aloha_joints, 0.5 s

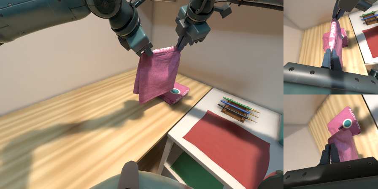R joints 134 41 -108 96 -87 78 -54, 547 -205 1095, 59 -4 -81, -78 -30 -55, 5. L joints 114 22 -82 100 83 -65 7, 490 -67 1097, 56 -51 -65, -83 -32 -46, 4. Torso joints 264. Base. Camera 115 -8 1203, 78 -7 -63, -9 -100 0
[1.991, 0.381, -1.430, 1.748, 1.444, -1.126, 0.123, 0.04, 2.337, 0.723, -1.882, 1.677, -1.515, 1.369, -0.940, 0.04, 0.264, 0.000, 0.000, 0.000]

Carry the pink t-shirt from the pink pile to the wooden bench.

[1.969, 0.581, -1.350, 1.932, 1.636, -1.156, -0.005, 0.00, 2.400, 0.634, -1.841, 1.796, -1.382, 1.537, -0.652, 0.00, 0.265, 0.000, 0.000, 0.000]
